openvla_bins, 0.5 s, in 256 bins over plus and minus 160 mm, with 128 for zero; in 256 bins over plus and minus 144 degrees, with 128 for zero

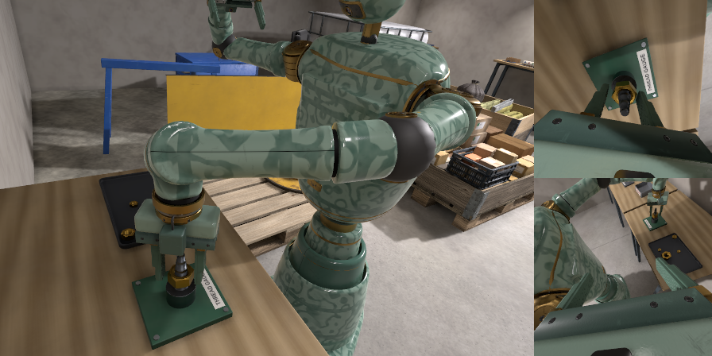R -69 -397 843, 23 93 -29, -93 12 -36, 110. L -138 150 524, -12 87 49, 99 11 5, 49. Camera 476, 13 -86 -50

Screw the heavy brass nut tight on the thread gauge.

128 128 128 128 128 128 255 128 128 128 134 83 103 114
